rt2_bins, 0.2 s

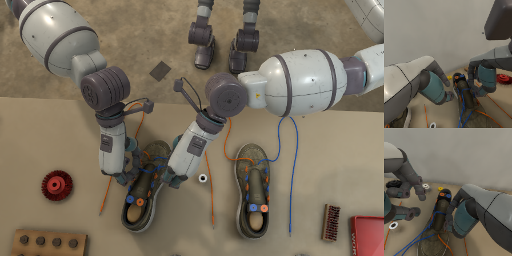R 864 -177 118, 10 32 -94, 97 -25 2, 0, tips 24 48 134, 28 64 136, 9 55 79. L 864 -87 166, 25 -38 -89, -95 6 -30, 7, tips 22 -38 153, 24 -77 155, 9 -54 93. Base. Camera 980 5 1023, -27 -6 -96, -16 99 -1

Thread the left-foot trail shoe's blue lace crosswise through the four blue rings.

0 130 129 130 139 130 126 254 128 128 128 128 128 128 128 128 128 129 116 128 123 117 128 247 128 126 127 129 132 127 128 128 127 128 128 128
